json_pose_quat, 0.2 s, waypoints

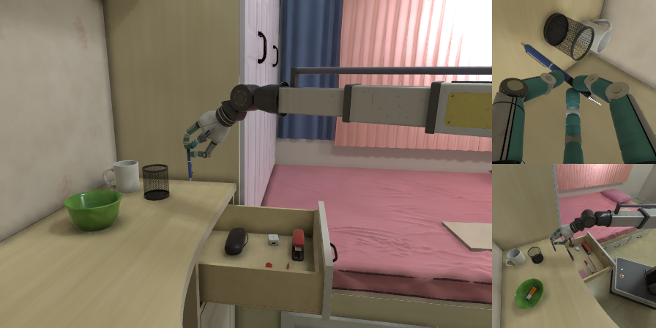R 898 351 937, 73 32 -61, 62 7 78, 11, tips 0 -22 147, 7 3 145, -10 4 145. Camera -18 810 1147, 78 -57 -25, -58 -81 0
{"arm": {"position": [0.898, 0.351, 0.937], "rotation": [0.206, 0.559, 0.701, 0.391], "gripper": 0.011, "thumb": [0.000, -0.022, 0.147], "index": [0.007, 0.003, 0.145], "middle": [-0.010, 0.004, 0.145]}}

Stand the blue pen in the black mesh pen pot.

{"arm": {"position": [0.945, 0.379, 0.969], "rotation": [0.262, 0.506, 0.696, 0.437], "gripper": 0.000, "index": [0.002, 0.002, 0.142], "middle": [-0.006, 0.004, 0.144]}}
